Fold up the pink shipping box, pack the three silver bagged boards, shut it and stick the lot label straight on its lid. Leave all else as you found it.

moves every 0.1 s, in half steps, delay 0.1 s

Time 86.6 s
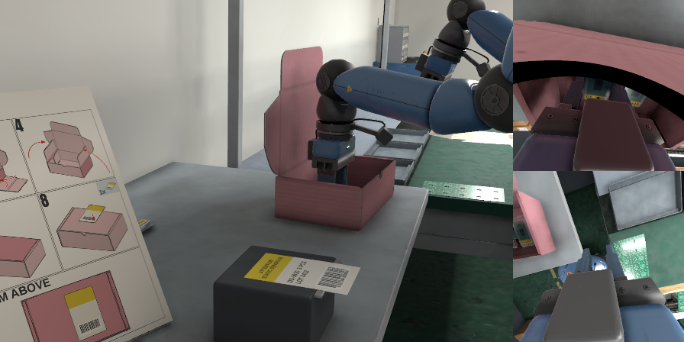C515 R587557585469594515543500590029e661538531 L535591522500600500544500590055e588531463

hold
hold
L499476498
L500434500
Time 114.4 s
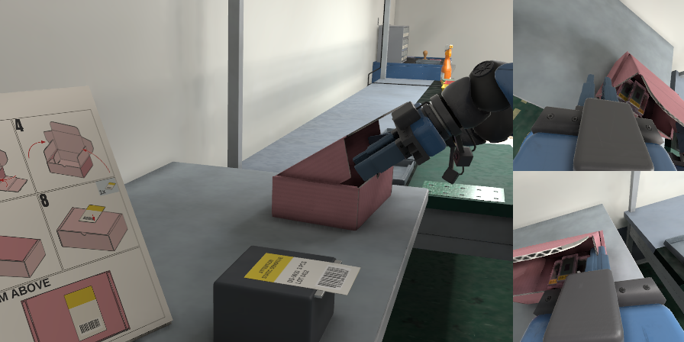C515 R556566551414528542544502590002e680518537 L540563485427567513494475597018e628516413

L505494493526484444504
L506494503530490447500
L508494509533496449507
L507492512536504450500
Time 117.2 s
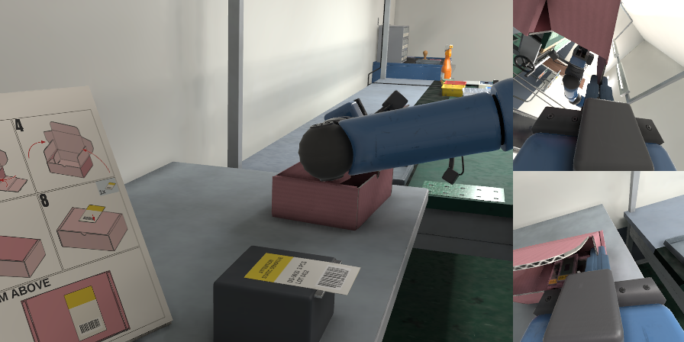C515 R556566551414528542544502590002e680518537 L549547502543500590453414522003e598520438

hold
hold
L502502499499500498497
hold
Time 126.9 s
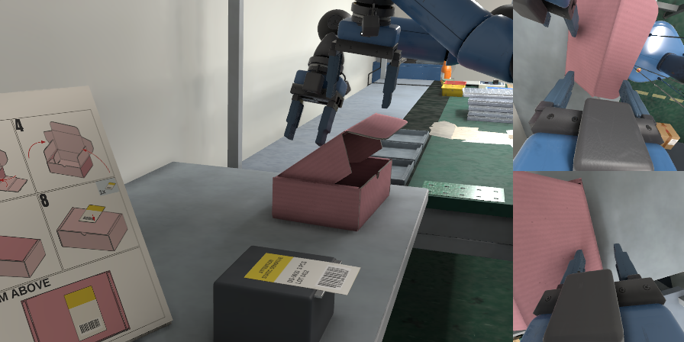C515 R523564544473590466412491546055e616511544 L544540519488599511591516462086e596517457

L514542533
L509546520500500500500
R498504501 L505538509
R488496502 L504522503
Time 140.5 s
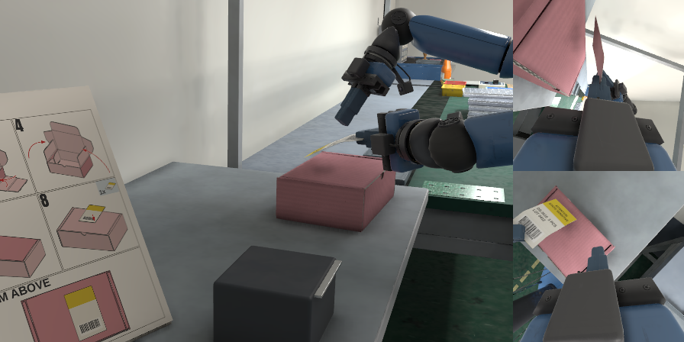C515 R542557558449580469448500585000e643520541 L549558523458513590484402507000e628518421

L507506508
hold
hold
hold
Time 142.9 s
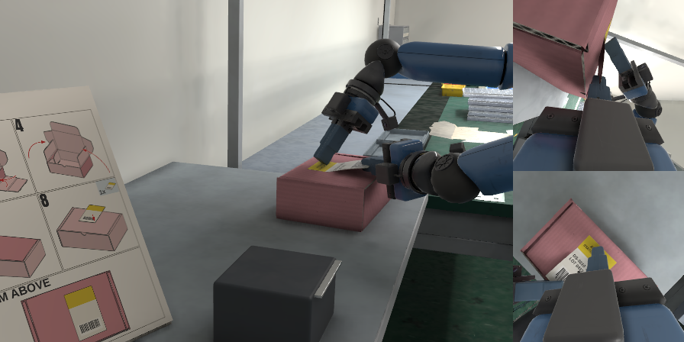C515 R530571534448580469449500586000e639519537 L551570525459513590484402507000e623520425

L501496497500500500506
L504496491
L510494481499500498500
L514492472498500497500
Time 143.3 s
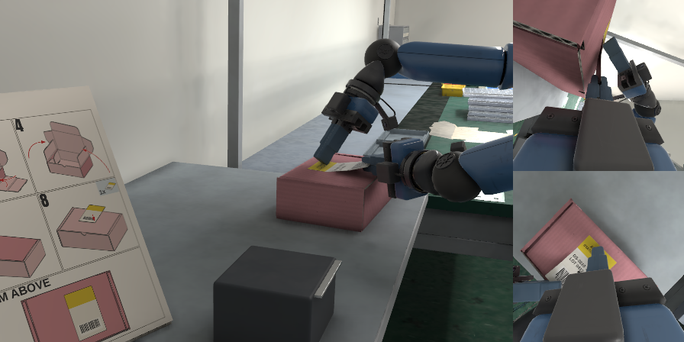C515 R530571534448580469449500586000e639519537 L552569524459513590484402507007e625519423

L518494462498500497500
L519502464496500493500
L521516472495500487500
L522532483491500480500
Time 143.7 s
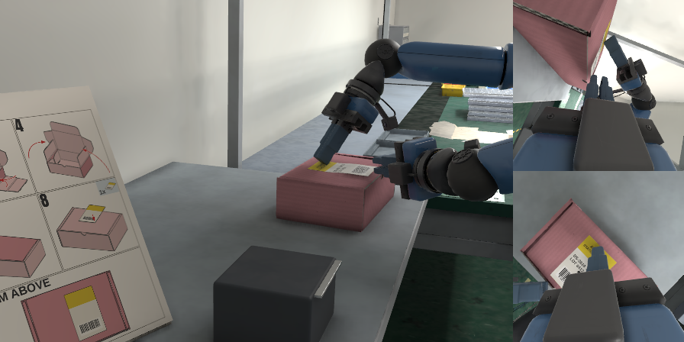C515 R530571534448580469449500586000e639519537 L556569516460518590479403510007e632517419

L523542492489500476500
L511538499492500482500
R503504501 L497530504495500487500
R515504494 L494516506496500493500
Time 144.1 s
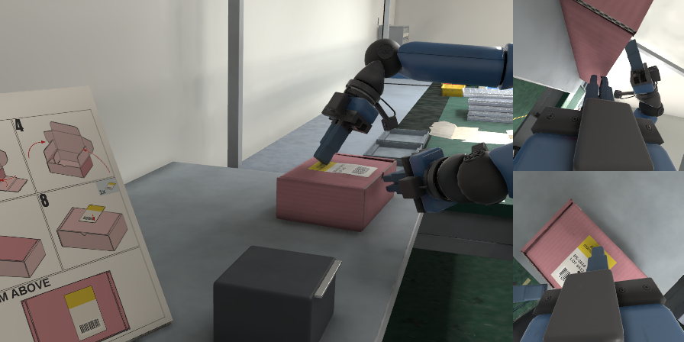C515 R530571534448580469449500586000e639519537 L559577514463529588465408516007e631517419

R532506487
R541506484 L500500500
R545506482 L500500500
R542506481
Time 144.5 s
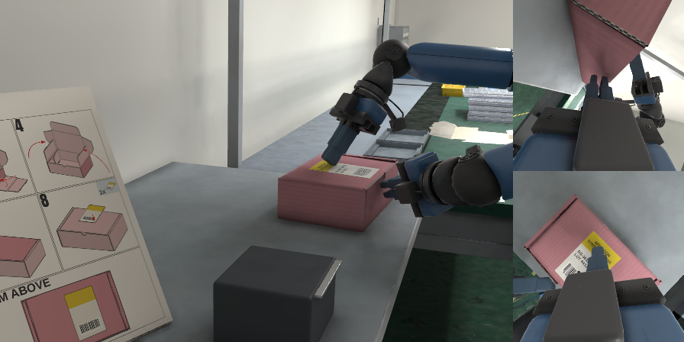C515 R536572532448580470449499586000e646520536 L559579515464531588463409517007e631517419

R540506482
R539506483
R539506483
R543506483
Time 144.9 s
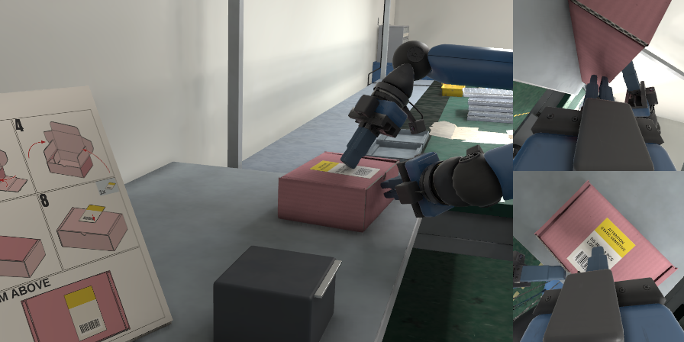C515 R544572528447579470449499586000e655521534 L559579515464531588463409517007e631517419

R541504484
R525504488
R510504494
hold
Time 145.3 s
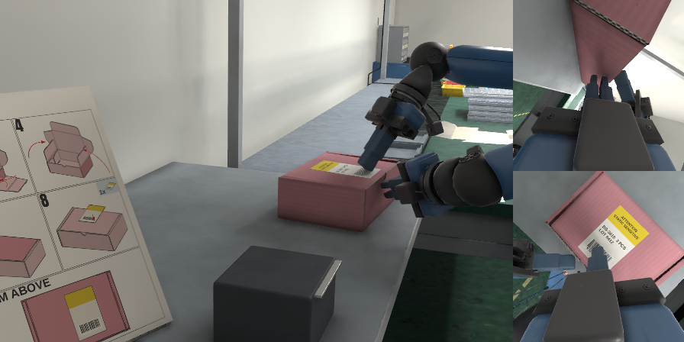C515 R550572525448580470449499586000e660521534 L559579514464531588463409517007e631517419

hold
R507472508499500498507 L507464487
R510442517499500498512 L513432474500500500507
R511446524 L509442474499500494500
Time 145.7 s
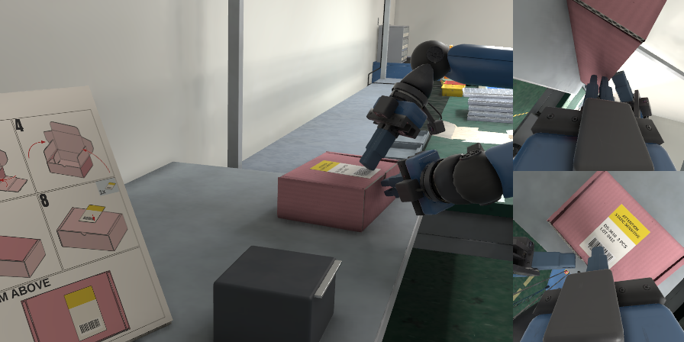C515 R551568526448580470449500586000e661521533 L559573513464531588463409517007e637515416

R514466529500500500517 L499462482496500489515
R513476532 L495472487495500487500
R513478536500500500516 L492476486494500485516
R520472548 L486468480492500482500
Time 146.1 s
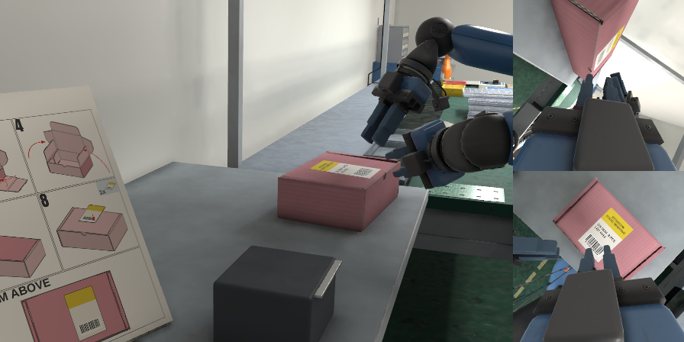C515 R554560533448580470449500586027e662521533 L560565509467537587455413520029e642514417

R527462560500500500519 L482458476489500476518
R531458567 L483454473487500473500
R531458567500500500520 L482454471488500470518
R528458567 L482454471488500470500
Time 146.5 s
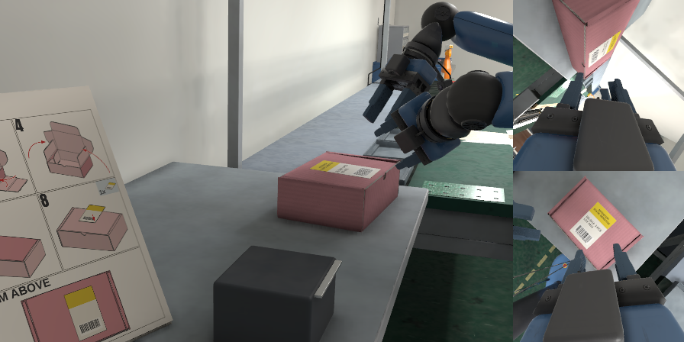C515 R560552546448580469449500586060e661521532 L556555503475550583440425527061e643515424

R526462563 L483456473487500473500
R515476540 L488474484493500483500
hold
hold
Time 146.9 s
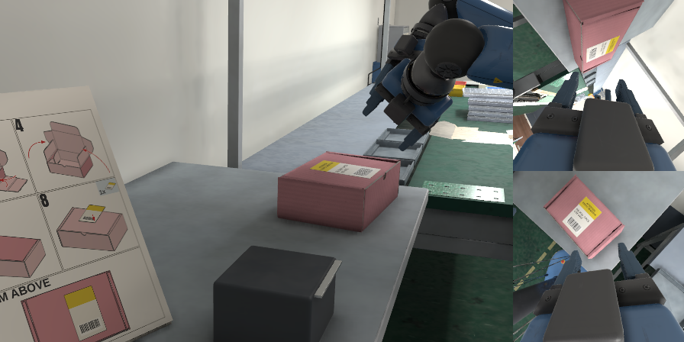C515 R564545557448580469449500586070e659521533 L553548498483559579429437532070e639516428

L503498501
hold
hold
R501500502
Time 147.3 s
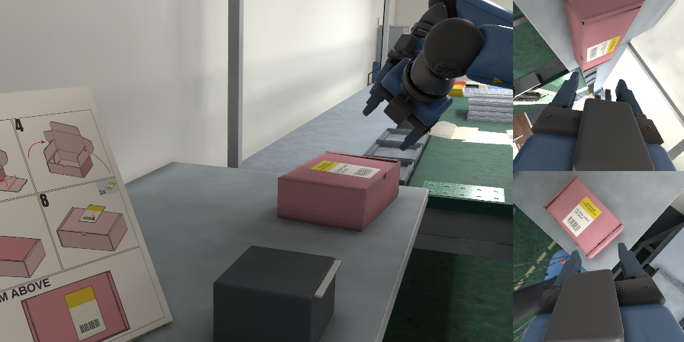C515 R565545557448580469449500586070e659521533 L553548498483559579429437532070e639516428

hold
hold
hold
hold
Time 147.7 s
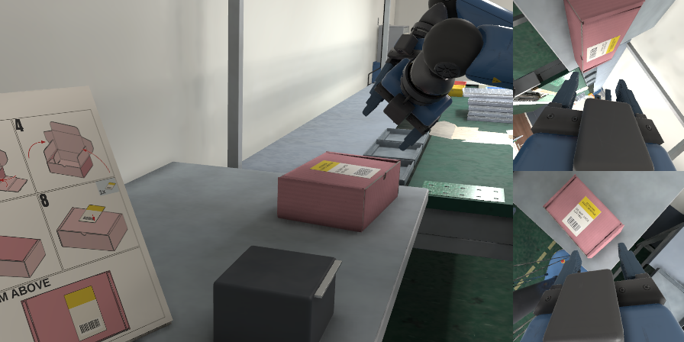C515 R565545557448580469449500586070e659521533 L553548498484559579429437532070e639516428

hold
hold
hold
hold
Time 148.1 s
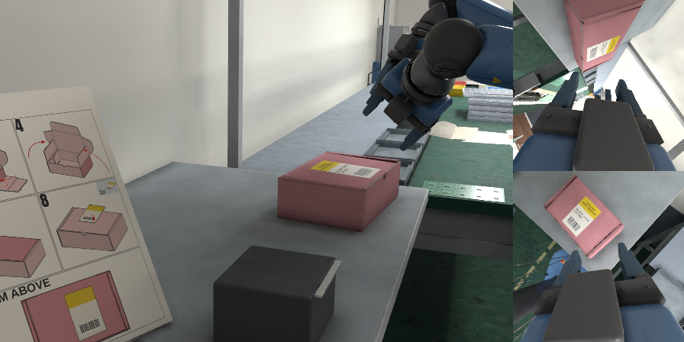C515 R565545557448580469449500586070e659521533 L553548498484559579429437532070e639516428

hold
hold
hold
hold
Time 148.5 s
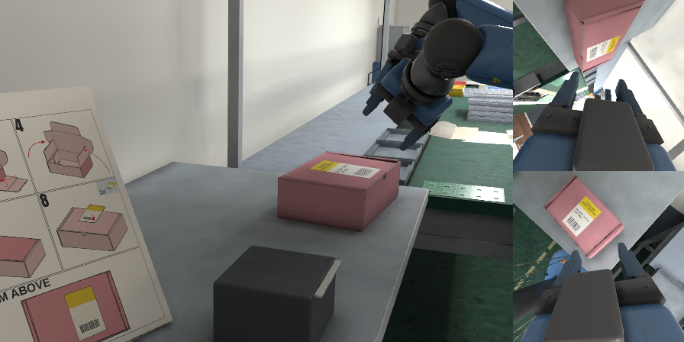C515 R565545557448580469449500586070e659521533 L553548498484559579429437532070e639516428

done
